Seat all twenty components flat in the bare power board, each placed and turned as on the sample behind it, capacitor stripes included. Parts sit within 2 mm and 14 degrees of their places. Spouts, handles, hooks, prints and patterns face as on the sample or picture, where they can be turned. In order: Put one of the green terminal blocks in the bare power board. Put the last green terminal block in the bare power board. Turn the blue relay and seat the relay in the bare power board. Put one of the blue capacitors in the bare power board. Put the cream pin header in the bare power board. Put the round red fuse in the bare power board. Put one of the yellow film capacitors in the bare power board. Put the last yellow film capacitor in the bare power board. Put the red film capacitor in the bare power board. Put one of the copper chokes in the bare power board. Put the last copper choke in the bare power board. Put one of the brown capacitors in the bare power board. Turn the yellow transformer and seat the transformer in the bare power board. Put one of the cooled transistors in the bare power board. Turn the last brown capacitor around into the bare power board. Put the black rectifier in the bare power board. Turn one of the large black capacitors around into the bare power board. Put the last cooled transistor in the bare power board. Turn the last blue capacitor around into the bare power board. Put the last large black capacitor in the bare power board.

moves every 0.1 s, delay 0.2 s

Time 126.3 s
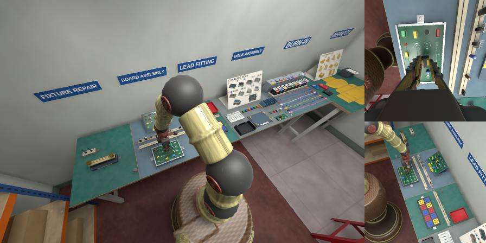C552 R471719354500600500463500593022e501556313

R501499500
hold
hold
hold
hold
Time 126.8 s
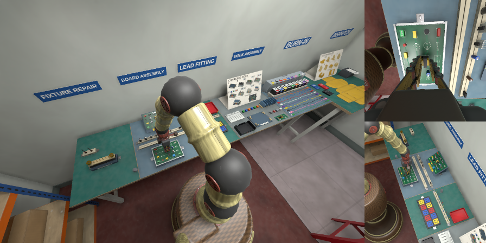C552 R471720354500600500463500593022e500557314

R501498499
hold
R502499500
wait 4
R501500499
R501502500
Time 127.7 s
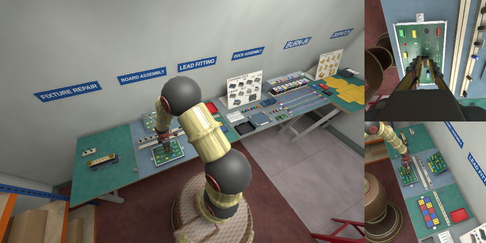C552 R471720354500600500463500593022e500557314

R501504500
R501504500
R502505499
R502506499
hold
